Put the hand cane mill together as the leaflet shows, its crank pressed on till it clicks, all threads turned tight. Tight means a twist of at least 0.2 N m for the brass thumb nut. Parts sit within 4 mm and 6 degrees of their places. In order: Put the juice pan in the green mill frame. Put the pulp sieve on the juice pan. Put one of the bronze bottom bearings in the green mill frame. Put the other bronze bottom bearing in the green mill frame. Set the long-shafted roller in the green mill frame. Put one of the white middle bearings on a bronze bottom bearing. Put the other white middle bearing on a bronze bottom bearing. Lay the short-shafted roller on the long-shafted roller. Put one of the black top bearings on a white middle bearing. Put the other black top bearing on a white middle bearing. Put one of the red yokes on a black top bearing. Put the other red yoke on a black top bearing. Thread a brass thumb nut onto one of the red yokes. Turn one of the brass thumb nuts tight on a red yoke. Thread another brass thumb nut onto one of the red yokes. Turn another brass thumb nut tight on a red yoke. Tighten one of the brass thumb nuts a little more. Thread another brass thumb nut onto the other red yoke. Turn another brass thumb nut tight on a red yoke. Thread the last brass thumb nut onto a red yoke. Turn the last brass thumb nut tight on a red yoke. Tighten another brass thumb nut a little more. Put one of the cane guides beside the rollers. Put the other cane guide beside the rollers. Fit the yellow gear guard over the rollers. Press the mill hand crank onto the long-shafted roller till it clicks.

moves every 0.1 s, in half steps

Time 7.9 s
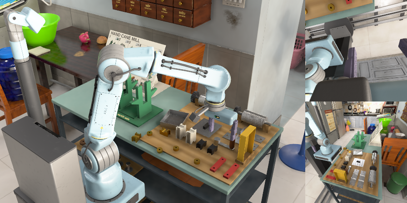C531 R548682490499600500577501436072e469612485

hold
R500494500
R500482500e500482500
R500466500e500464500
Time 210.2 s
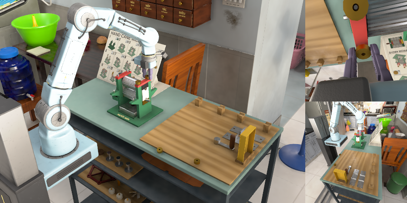C531 R492691610499600499429500571024e430602573

R492500497500572500500
R496500499500532500500
hold
hold
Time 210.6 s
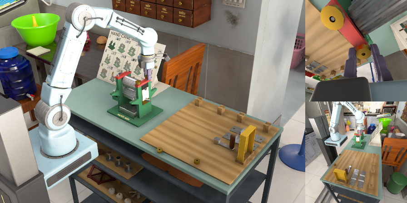C531 R491691610499600499456501590024e429602574

R500500500500498500510
R500500500500498500507
hold
hold
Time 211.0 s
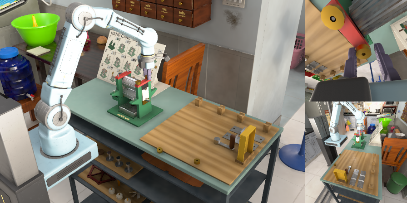C531 R491691609499600499455501590031e429602574

R500500502500488500500
R506500503500446500500
R511500506500408500500
R511500510500394500500e523504483
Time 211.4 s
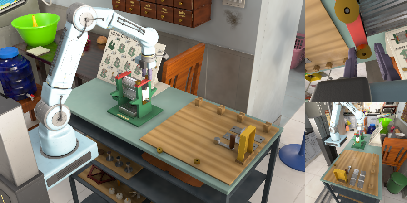C531 R492691610500600499426500567031e430602573

R508500511500394500500e523506483
R504500513500390500500e520506487
R502500514500388502500
R500500514500388500500
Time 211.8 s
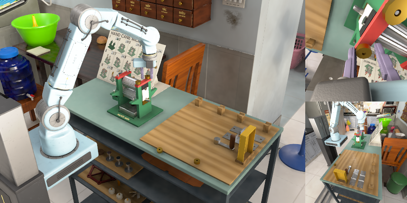C531 R493691613499600499400499490031e435603570

R496500513500388500500
R492500513500388500500
R490500511500388500500
R487502508500388500500e513502482
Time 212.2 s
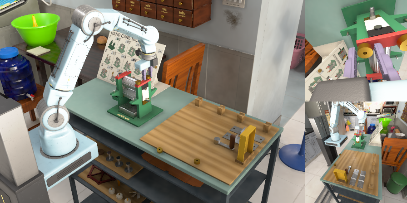C531 R492691616500600499441499419031e437604567

R485502506498388500500e513500480
R486500502498388500500
R486498500500390500500
R487500496500392500500
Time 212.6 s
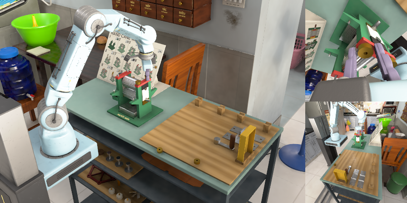C531 R488691616500600499521499402031e439604563

R487500494500392500500
R489500492500394502500
R492500489500390500500e513502472
R494500487500394500500
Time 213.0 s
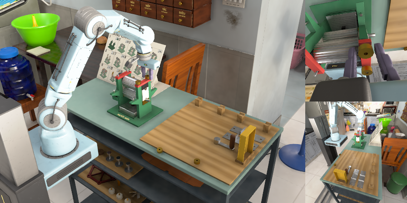C531 R486692614499600499586500449031e441604558

R496500487500394500500
R498500488500394500500
R502500486500394500500
R504500487500396500500
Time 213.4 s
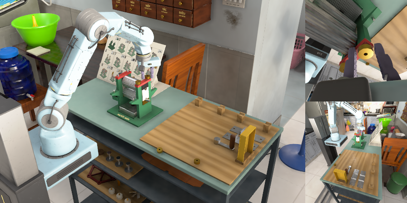C531 R486691612500600499596501527031e444604552

R506500487500396500500e523512469
R508500489500396500500
R511500492500400500500
R513500496500398500500
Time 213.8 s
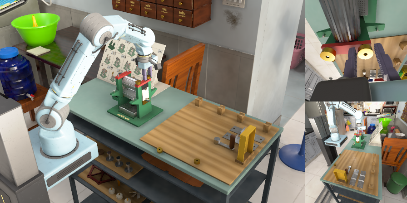C531 R487692609500600499550501587031e448607546

R515500496500396500500
R512500498500396502500
R512502504500396502500e550536470
R510500504500418500500e554542466
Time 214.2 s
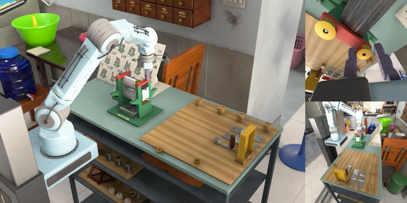C531 R490691609499600499473501596031e456612541

R508500503500460500500e532526481
R500500502500490500500
hold
hold
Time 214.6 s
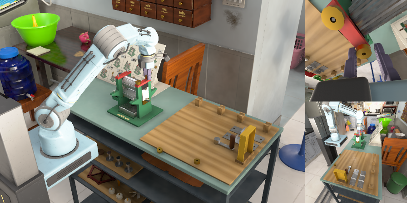C531 R491691609500600499457501590031e460615539

hold
R500502502500506500468
R498502502500518500500
R496502501500550500500
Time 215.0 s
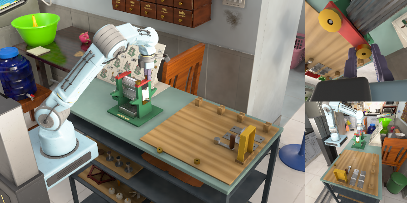C531 R490692609499600499467501594025e460615539

R492502501500582500500
R489502502500598500500e461470526
R489502504500602500500e458470532
R489502506500602500500e465476527
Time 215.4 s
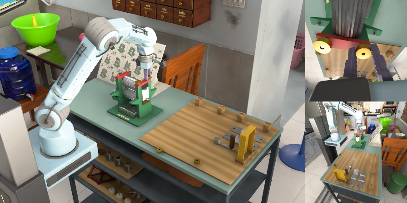C531 R488692610499600499538501592025e453610544

R491502507500602500500e472482524
R492502509500606500500e475484526
R494502511500606500500e477488527
R496502512498608500500e479490527
